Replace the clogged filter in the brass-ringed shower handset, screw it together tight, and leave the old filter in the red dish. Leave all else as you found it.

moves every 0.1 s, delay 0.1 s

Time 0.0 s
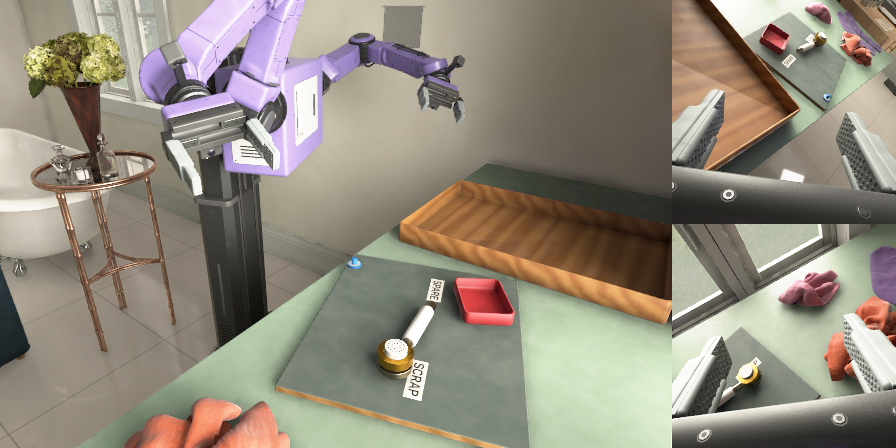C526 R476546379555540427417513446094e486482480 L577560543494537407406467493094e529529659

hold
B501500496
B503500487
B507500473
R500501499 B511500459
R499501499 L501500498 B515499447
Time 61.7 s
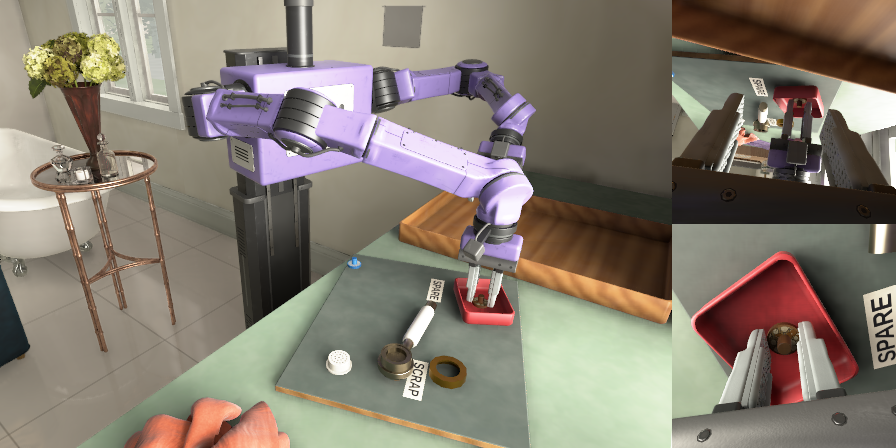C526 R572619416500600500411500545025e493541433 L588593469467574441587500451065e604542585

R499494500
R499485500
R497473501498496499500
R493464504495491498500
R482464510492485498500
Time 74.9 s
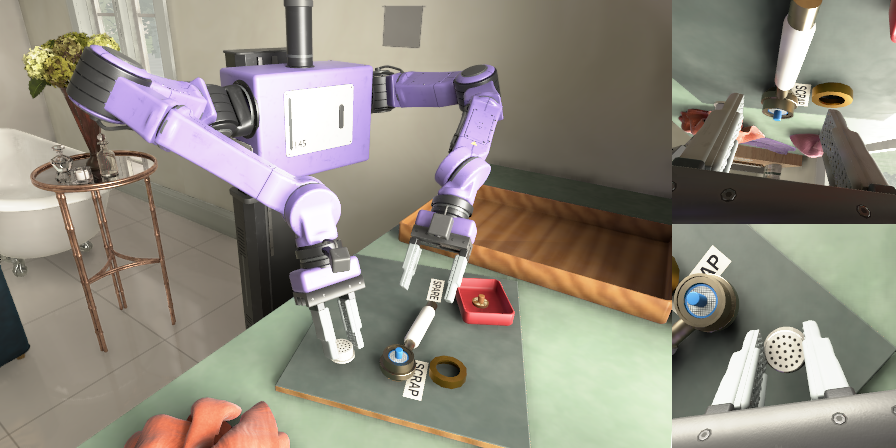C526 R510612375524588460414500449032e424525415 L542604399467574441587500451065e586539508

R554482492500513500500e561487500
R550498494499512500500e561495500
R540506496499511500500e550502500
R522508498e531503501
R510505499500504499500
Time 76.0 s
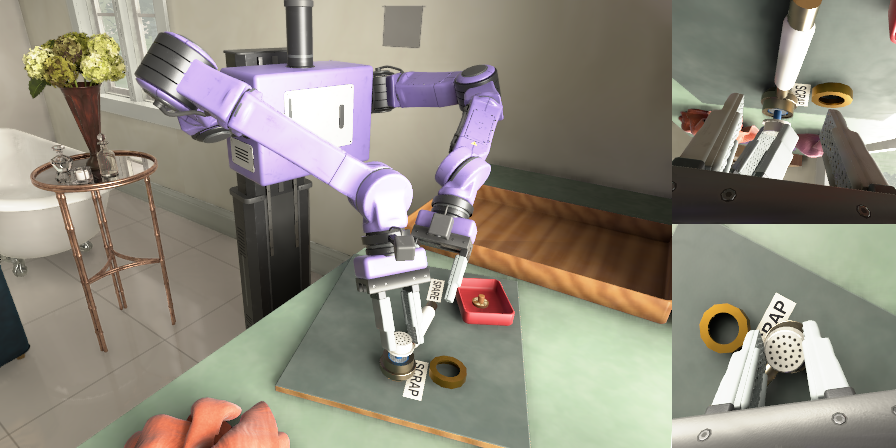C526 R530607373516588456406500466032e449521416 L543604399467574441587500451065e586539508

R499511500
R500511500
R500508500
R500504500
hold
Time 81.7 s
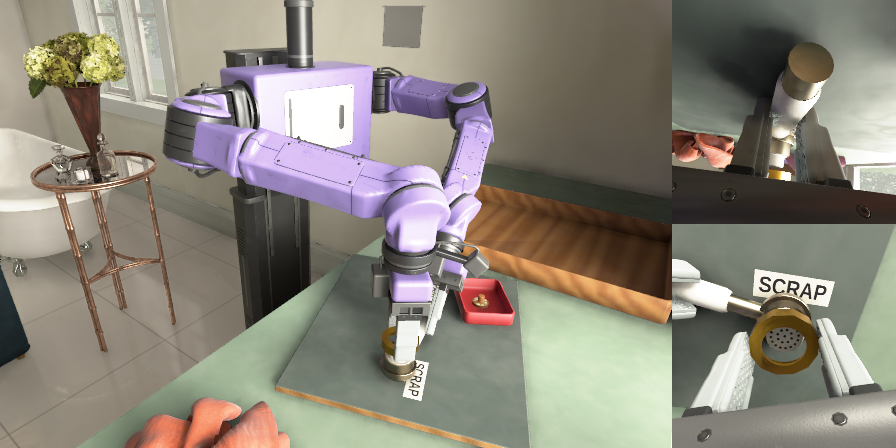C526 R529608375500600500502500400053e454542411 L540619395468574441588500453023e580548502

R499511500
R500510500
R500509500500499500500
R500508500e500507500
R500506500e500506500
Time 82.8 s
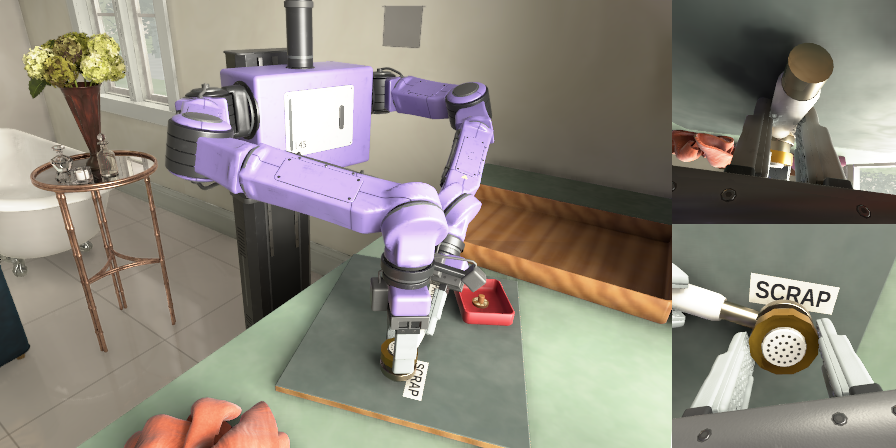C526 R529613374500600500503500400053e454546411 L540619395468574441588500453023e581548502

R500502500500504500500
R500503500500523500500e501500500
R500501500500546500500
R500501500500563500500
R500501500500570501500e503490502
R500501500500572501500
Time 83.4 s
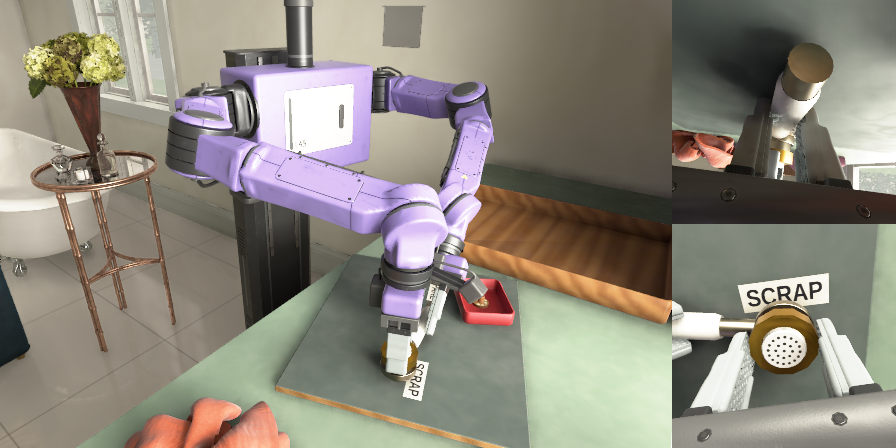C526 R529614374500600500464500407053e455545411 L540619395468574441588500453023e580548502

R500501500500573500500e502492501
R500501500500573500500
R500501500500573500500
R500501500500573500500
R500501500500573500500e503488503
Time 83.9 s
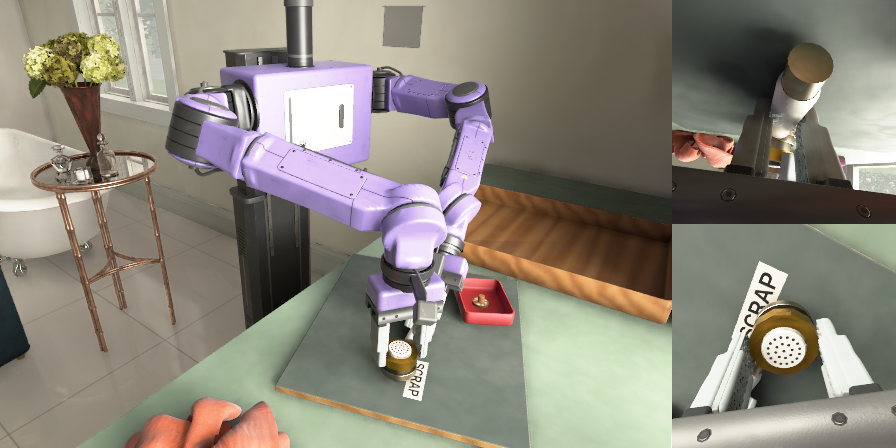C526 R529614374500600500402500482053e456541412 L540619395468574441588500453023e580548502

R500501500500573500500
R500501500500573500500
R500501500500573500500e506490503
R500501500500573500500
R500501500500573500500
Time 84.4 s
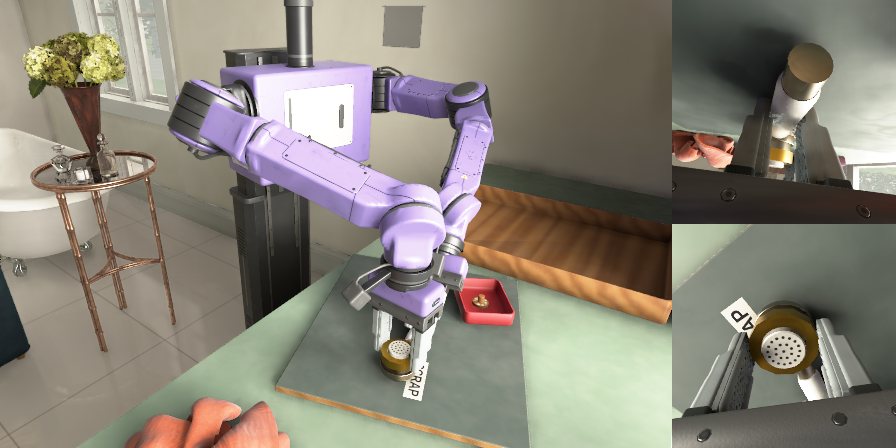C526 R529614374500600500434500575053e458535413 L540619395468574441588500453023e580548502

R500501500500573500500
R500501500500573500500e507489505
R500501500500573500500
R500501500500573500500
R500501500500573500500
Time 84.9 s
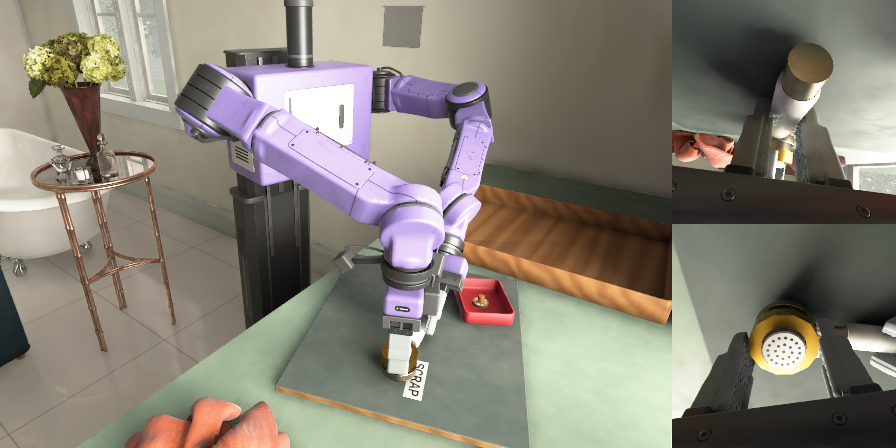C526 R529614374500600500530500595053e461531415 L540619395468574441588500453023e580548502

R500501500500573500500
R500501500500573500500e512489508
R500501500500573500500
R500501500500573500500
R500501500500573500500
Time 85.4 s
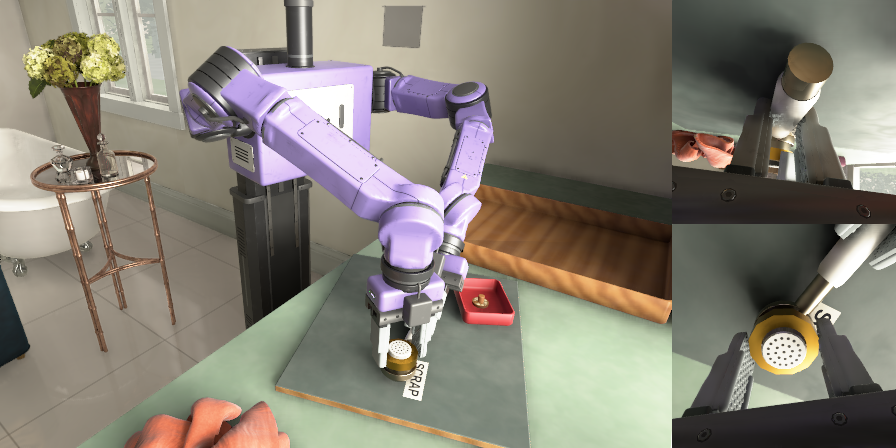C526 R529614374500600500597500523053e466525418 L540619395468574441588500453023e580548502

R500501500500573500500e513492509
R500501500500573500500
R500501500500573500500
R500501500500573500500
R500501500500573500500
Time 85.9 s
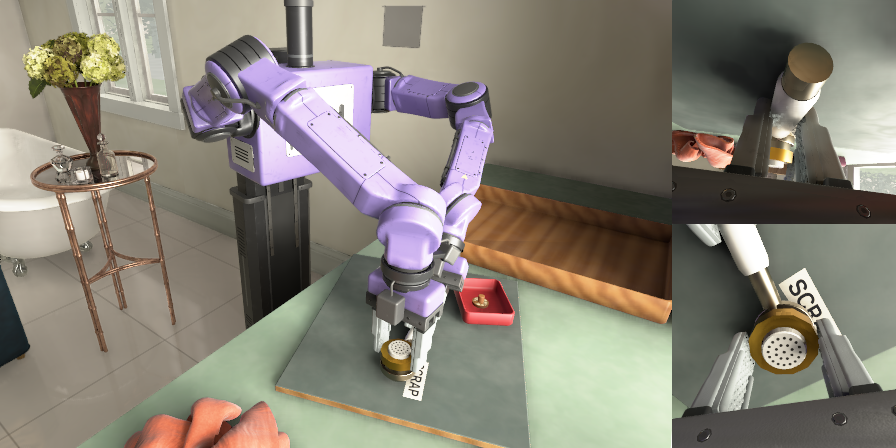C526 R529614374500600500570500428053e472522423 L540619395468574441588500453023e580548502

R500501500500573501500e515496511
R500501500500569501500e518497514
R500501500500550501500
R500501500500528500500
hold
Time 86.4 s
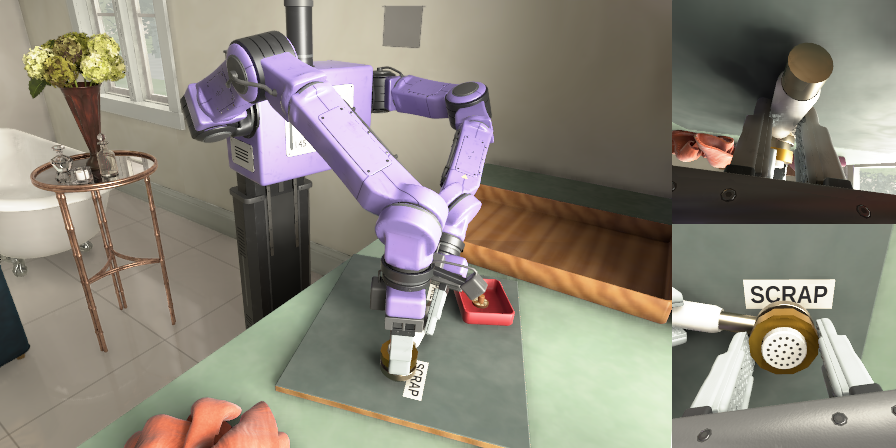C526 R529614374500600500480500402053e478520428 L540619395468574441588500453023e580548502

hold
hold
R500501500500499500513
hold
R500501500
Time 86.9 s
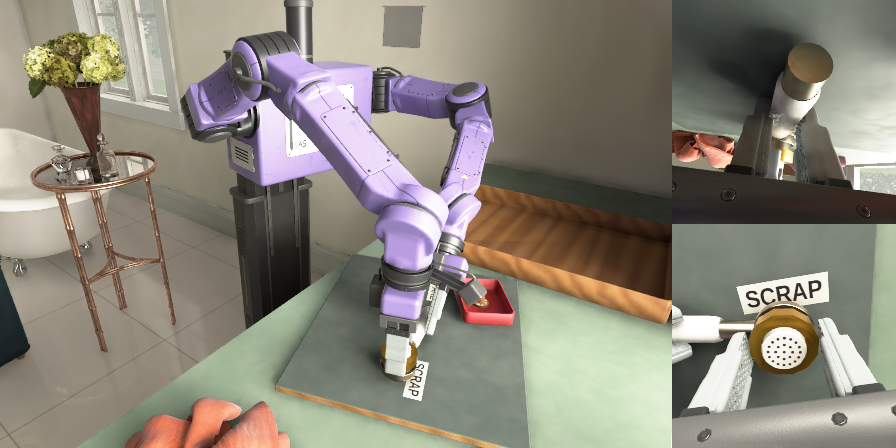C526 R529614374500600500471500404067e479519428 L540619395468574441588500453023e580548502

hold
R500500500500496500500e503500502
R500500500500477500500e503500502
R500500500500455500500
R500500500500437500500
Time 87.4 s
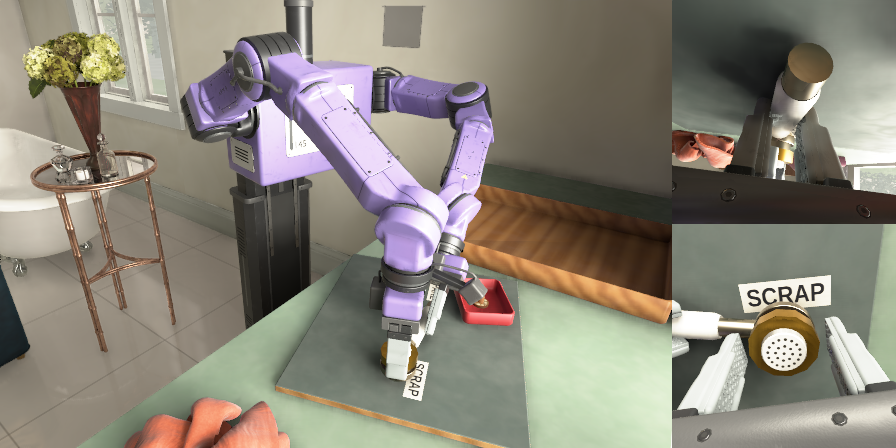C526 R529615374500600500483500402066e480520429 L540619395468574441588500453023e580548502

R499499500500430500500
R500499500500428500500
R500499500500427500500
R500500501500427500500
R500500500500427500500e484506488
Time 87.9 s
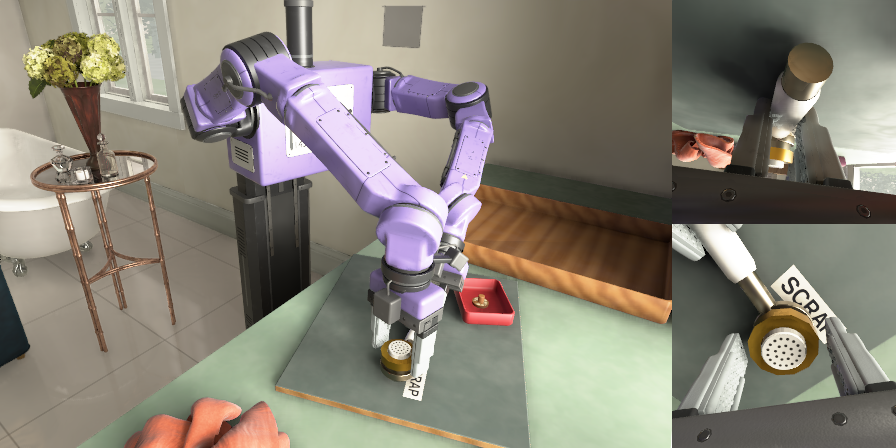C526 R529614374500600500572500431066e476520426 L540619395468574441588500453023e580548502

R500500500500427500500
R500499500500427500500
R500499500500427500500
R500500500500427500500e484510489
R500500500500427500500
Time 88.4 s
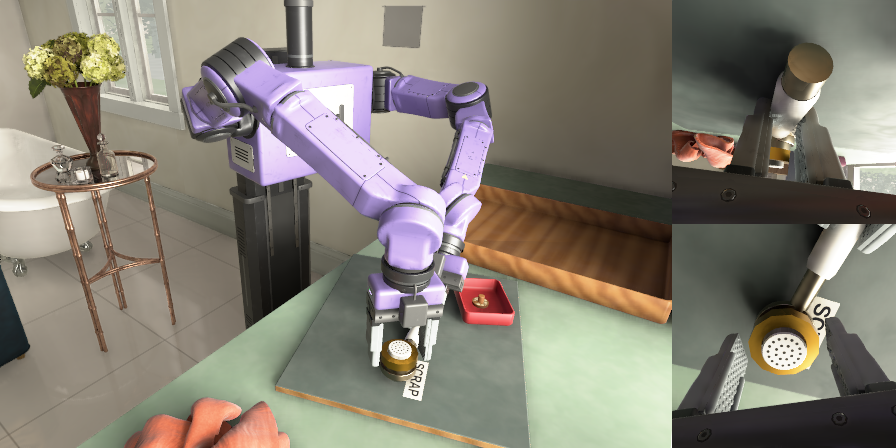C526 R529614374500600500596500527066e470523421 L540619395468574441588500453023e580548502

R500500500500427500500
R500500500500427500500
R500500501500427500500e487514490
R500499500500427500500
R500499500500428500500
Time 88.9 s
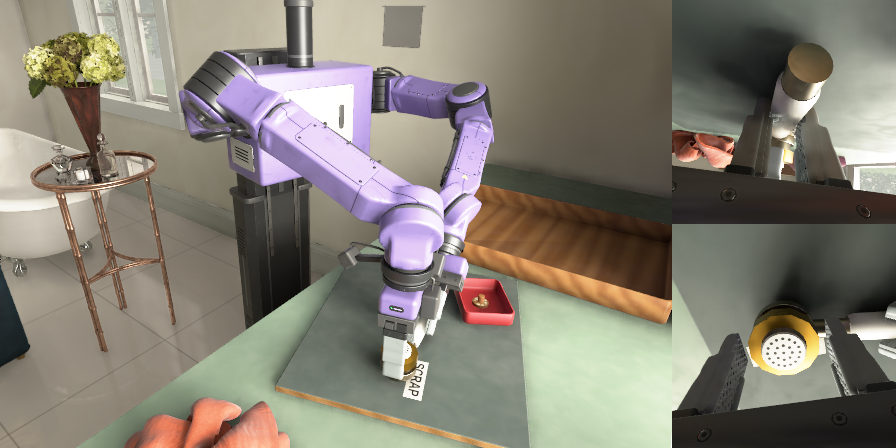C526 R529614374500600500526500597066e464527417 L540619395468574441588500453023e580548502

R500499500500427500500
R500500500500427500500
R500500500500427500500e491514494
R500500500500427500500
R500500500500427500500
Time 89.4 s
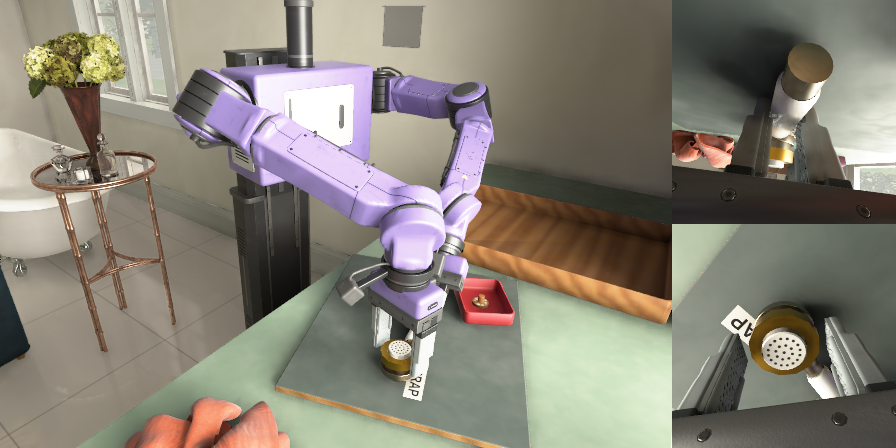C526 R529614374500600500431500572066e460533414 L540619395468574441588500453023e580548502

R499500500500427500500
R499500501500427500500e492513496
R500500501500428500500
R500500501500427500500
R500499500500427500500e495514497
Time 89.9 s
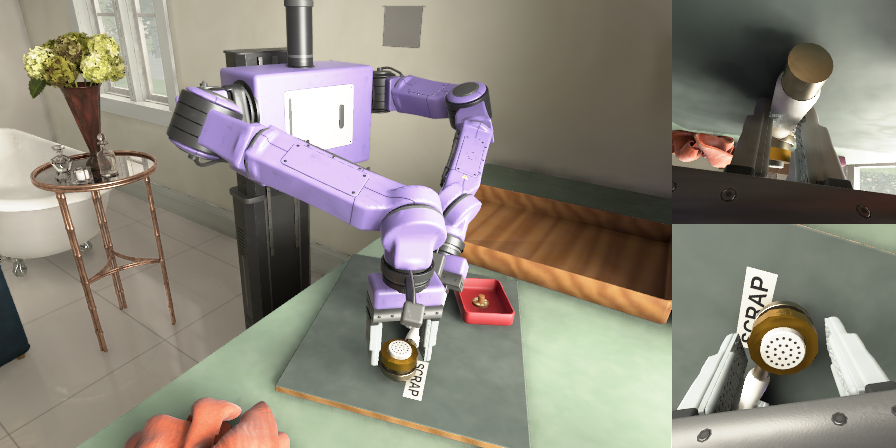C526 R529614374500600500402500478066e457538412 L540619395468574441588500453023e580548502

R500499500500427499500
R500500500500427500500e495517497
R500500500500427500500
R500500500500431500500e496517498
R499500499500450500500
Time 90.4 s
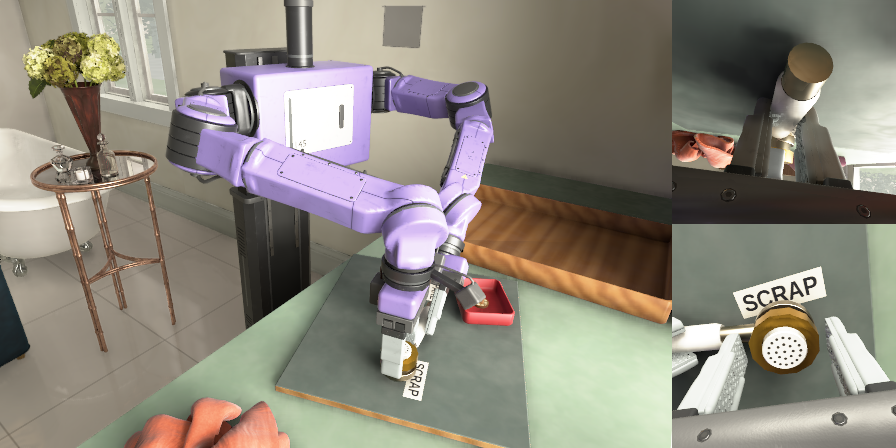C526 R529614374499600500469500405066e456544411 L540619395468574441588500453023e580548502

hold
hold
R500500501500498500479
hold
hold
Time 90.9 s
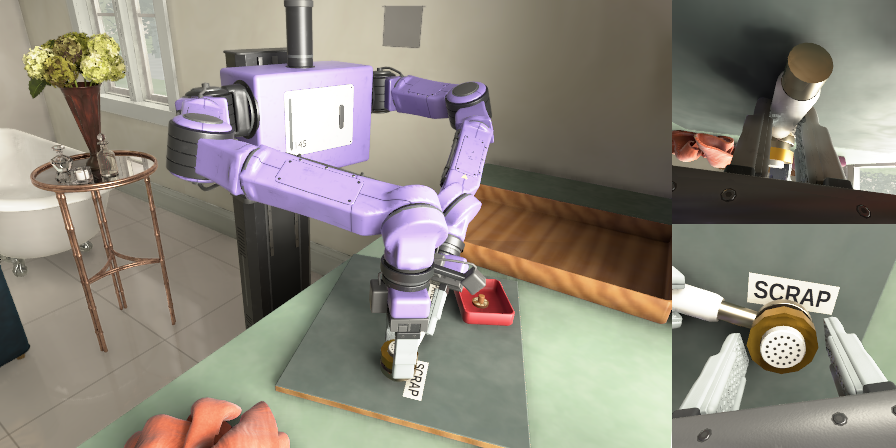C526 R529614374499600500502500400053e455547411 L540619395468574441588500453023e580548502

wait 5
R501500501
hold
hold
R501500501500523500500
R500500501500546500500e501497500
R500500501500565500500
R500500501500571500500
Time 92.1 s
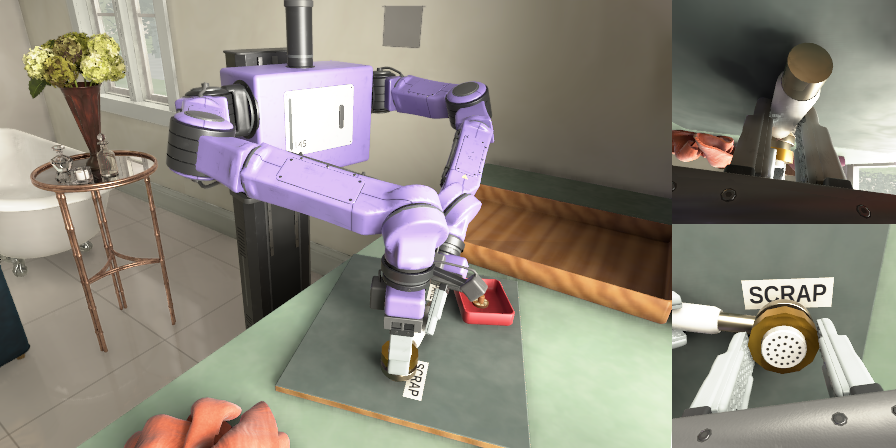C526 R529614374499600500474500403054e455546411 L540619395468574441588500453023e581548502

R500500500500572500500
R500500500500573500500e504490501
R500500500500573500500
R500500500500573500500
R500500500500573500500
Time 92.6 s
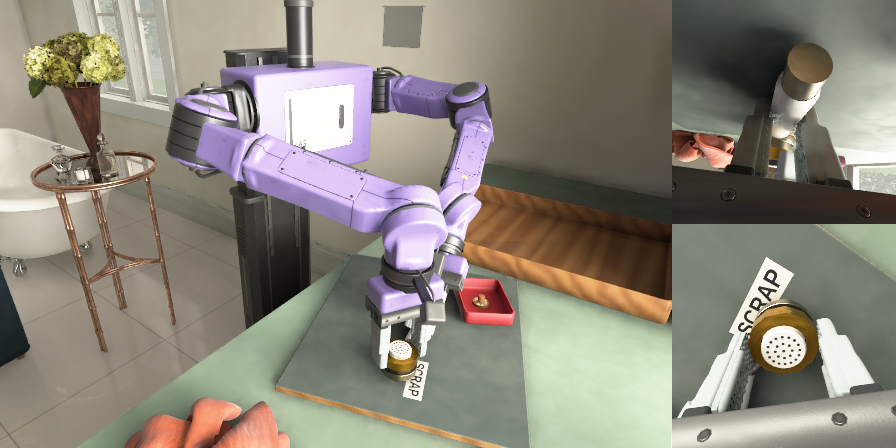C526 R529614375500600501404500472054e456542412 L540619395468574441588500453023e580548502

R500500500500573500500e503487503
R500500500500573500500
R500500500500573500500e506490502
R500500500500573500500
R500500500500573501500
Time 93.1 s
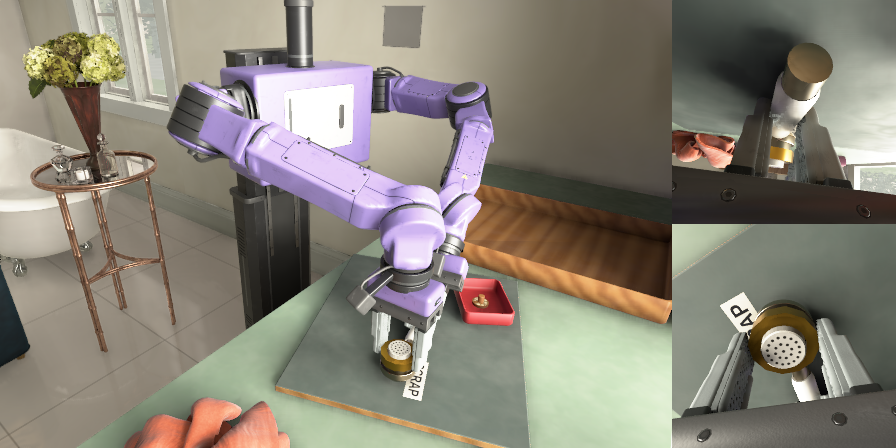C526 R529614375501600500426500568054e458537413 L540619395468574441588500453023e580548502

R500500500500573501500e506489505
R499500500500573500500
R499500500500573500500
R499500500500573500500
R500500500500573500500
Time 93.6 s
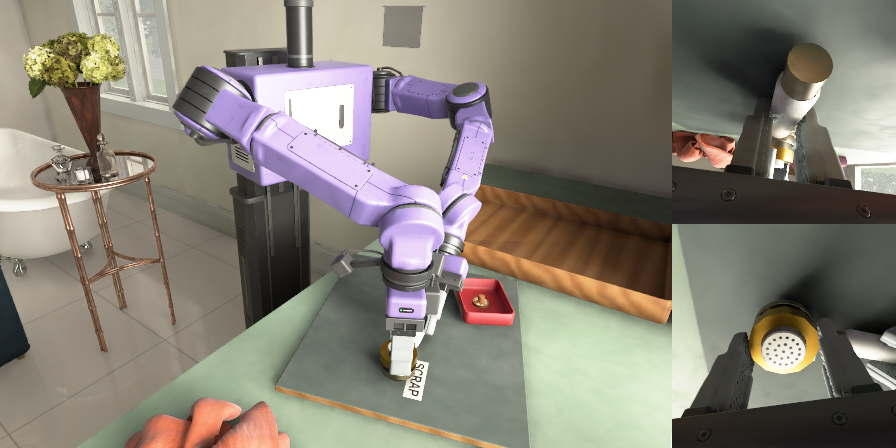C526 R529614375501600500520500598054e460532415 L540619395468574441588500452023e581548502

R500500500500573501500e511488508
R500500500500573500500
R500500501500573500500
R500500501500573500500
R500500501500573500500e513490509
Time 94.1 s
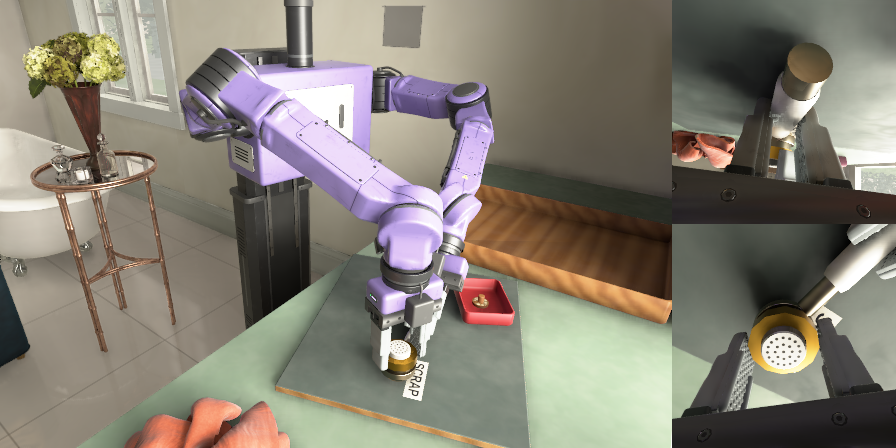C526 R529614374500600499594500533054e465526418 L540619395468574441588500452023e581548502

R500500501501573500500
R500500501500573500500
R500500501500573500500
R501500501500573500500e515493511
R501500501500573500500
